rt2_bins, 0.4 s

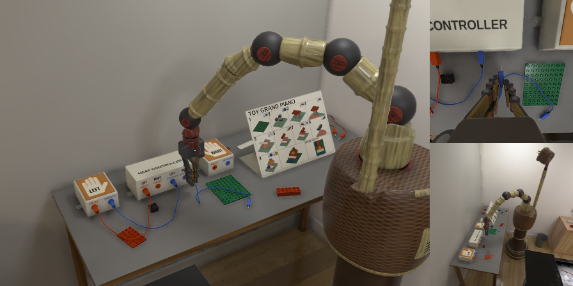R 643 327 82, -1 0 -100, -17 -99 0, 12. Base. Camera -597 1283 1207, 64 -56 -52, -66 -75 0

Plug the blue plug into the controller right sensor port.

0 139 123 111 128 128 128 255 128 128 128
